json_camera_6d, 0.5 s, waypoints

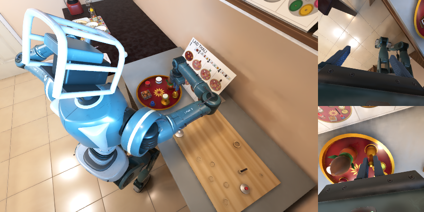R 114 -123 1000, 1 57 82, 44 74 -51, 15. L -414 -218 898, 1 57 82, 85 42 -31, 110. Base. Camera 848, -1 -57 -82
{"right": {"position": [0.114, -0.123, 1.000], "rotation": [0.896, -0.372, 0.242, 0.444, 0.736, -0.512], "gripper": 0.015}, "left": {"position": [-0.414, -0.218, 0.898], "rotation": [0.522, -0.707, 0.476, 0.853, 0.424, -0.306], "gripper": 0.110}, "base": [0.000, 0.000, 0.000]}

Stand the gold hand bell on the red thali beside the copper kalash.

{"right": {"position": [0.114, -0.119, 1.005], "rotation": [0.896, -0.372, 0.242, 0.443, 0.736, -0.512], "gripper": 0.008}, "left": {"position": [-0.414, -0.218, 0.898], "rotation": [0.522, -0.708, 0.476, 0.853, 0.423, -0.306], "gripper": 0.110}, "base": [0.000, 0.000, 0.000]}
